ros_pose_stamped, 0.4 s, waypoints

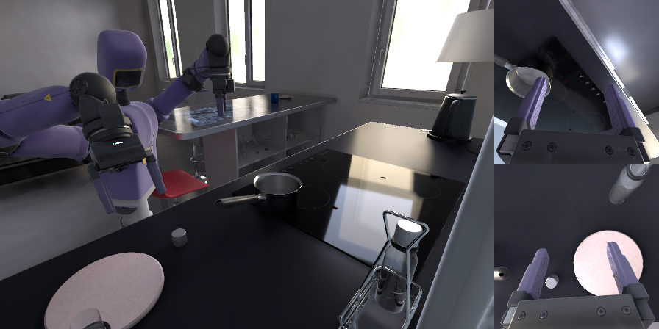R 274 -462 213, 39 -39 -83, -72 -70 -1, 68. L 360 -23 263, 0 0 -100, 0 100 0, 68. Camera 461 -798 407, -3 92 -39, 100 3 -2
right_pose: {position: {x: 0.2735, y: -0.4619, z: 0.2132}, orientation: {x: 0.881, y: -0.373, z: 0.269, w: 0.107}}
right_gripper: {position: 0.0680}
left_pose: {position: {x: 0.3598, y: -0.0226, z: 0.2627}, orientation: {x: 0.000, y: -1.000, z: -0.001, w: 0.001}}
left_gripper: {position: 0.0680}

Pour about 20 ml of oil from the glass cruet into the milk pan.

right_pose: {position: {x: 0.2510, y: -0.5598, z: 0.2137}, orientation: {x: 0.782, y: -0.475, z: 0.347, w: 0.205}}
left_pose: {position: {x: 0.3597, y: -0.0226, z: 0.2624}, orientation: {x: 0.000, y: -1.000, z: -0.001, w: 0.000}}
